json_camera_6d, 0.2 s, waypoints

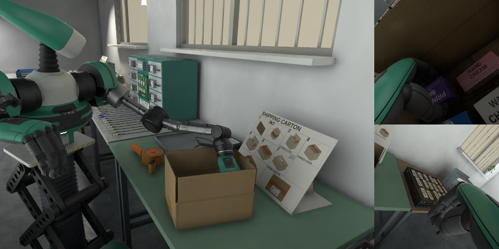R -264 88 518, 41 88 24, 90 -36 -23, 0, tips 13 43 123, 22 50 125, 3 50 125, -13 51 122, -27 53 109. L 130 249 885, -2 94 34, -23 -34 91, 41, tips 15 -19 124, 21 -75 125, 4 -74 125, -12 -74 122, -27 -72 109. Base. Camera 574, 1 -95 -31
{"right": {"position": [-0.264, 0.088, 0.518], "rotation": [0.112, -0.311, 0.944, 0.905, -0.361, -0.227], "gripper": 0.000, "thumb": [0.013, 0.043, 0.123], "index": [0.022, 0.050, 0.125], "middle": [0.003, 0.050, 0.125], "ring": [-0.013, 0.051, 0.122], "little": [-0.027, 0.053, 0.109]}, "left": {"position": [0.130, 0.249, 0.885], "rotation": [-0.972, 0.059, -0.228, -0.234, -0.337, 0.912], "gripper": 0.041, "thumb": [0.015, -0.019, 0.124], "index": [0.021, -0.075, 0.125], "middle": [0.004, -0.074, 0.125], "ring": [-0.012, -0.074, 0.122], "little": [-0.027, -0.072, 0.109]}, "base": [0.000, 0.000, 0.000]}

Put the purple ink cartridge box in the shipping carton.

{"right": {"position": [-0.264, 0.088, 0.519], "rotation": [0.112, -0.311, 0.944, 0.905, -0.361, -0.226], "gripper": 0.000, "thumb": [0.014, 0.044, 0.122], "index": [0.022, 0.048, 0.124], "middle": [0.003, 0.049, 0.125], "ring": [-0.012, 0.051, 0.121], "little": [-0.027, 0.053, 0.109]}, "left": {"position": [0.130, 0.250, 0.886], "rotation": [-0.972, 0.058, -0.229, -0.235, -0.338, 0.911], "gripper": 0.040, "thumb": [0.015, -0.018, 0.124], "index": [0.021, -0.075, 0.126], "middle": [0.004, -0.075, 0.125], "ring": [-0.012, -0.074, 0.122], "little": [-0.027, -0.072, 0.109]}, "base": [0.000, 0.000, 0.000]}
